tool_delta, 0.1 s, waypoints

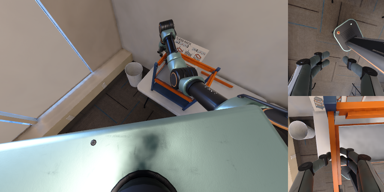R 158 561 589, 15 98 9, 80 -6 -60, 15, tips 0 -17 145, 12 15 146, -12 15 146. L -251 722 -24, 8 100 -2, 89 -8 -46, 32, tips 0 25 145, 12 -24 147, -12 -24 146. Base. Camera 930, 0 91 42, 100 0 0

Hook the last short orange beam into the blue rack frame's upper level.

R500499502500500500487t500498500i500500500 L501500500500500500501t500500500i500501500m500500500 B500500500
